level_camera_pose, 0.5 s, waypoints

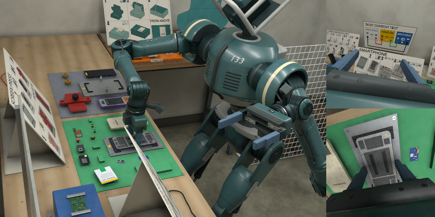R -26 838 1159, 0 100 1, 37 1 -93, 74. L 234 506 756, -83 11 -55, -53 13 83, 110. Base. Camera 862, 5 51 86, 100 -10 0
R493709540500600501537501407074 L559626439417511445447513583110 B500500500

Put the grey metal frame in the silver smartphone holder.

R493710540500600501537501407064 L559627439
